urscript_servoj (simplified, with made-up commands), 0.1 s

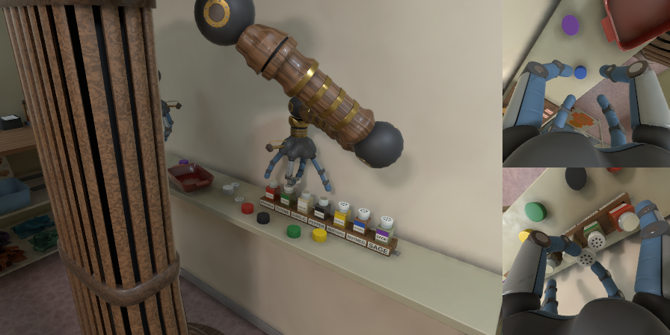R joints 62 53 -108 119 49 -93 50, 509 -179 995, 1 1 -100, 98 21 1, 33, tips 0 -26 163, 116 0 177, 0 26 162, -122 0 175. L joints -75 -55 81 115 55 -97 100, 441 559 1035, 1 0 -100, 0 -100 0, 75, tips 0 47 179, 47 0 179, 0 -47 179, -47 0 179. Torso joints 575. Base. Camera -485 -783 1531, 71 59 -39, 64 -77 1
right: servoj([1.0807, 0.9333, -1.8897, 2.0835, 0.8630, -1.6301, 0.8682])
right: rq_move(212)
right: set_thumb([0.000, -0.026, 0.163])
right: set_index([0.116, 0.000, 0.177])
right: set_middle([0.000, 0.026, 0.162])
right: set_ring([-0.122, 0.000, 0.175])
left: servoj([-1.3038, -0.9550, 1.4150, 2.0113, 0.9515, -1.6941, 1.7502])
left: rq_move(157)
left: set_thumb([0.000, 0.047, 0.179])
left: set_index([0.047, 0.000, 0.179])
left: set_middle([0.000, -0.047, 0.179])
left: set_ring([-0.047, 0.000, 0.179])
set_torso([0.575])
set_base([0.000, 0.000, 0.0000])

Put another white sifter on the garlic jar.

right: servoj([1.1466, 0.9842, -1.9308, 2.0780, 0.8891, -1.5781, 0.7158])
right: rq_move(232)
right: set_thumb([0.000, -0.023, 0.161])
right: set_middle([0.001, 0.021, 0.160])
left: servoj([-1.3051, -0.9553, 1.4153, 2.0096, 0.9511, -1.6941, 1.7499])
set_base([0.000, 0.000, -0.0002])
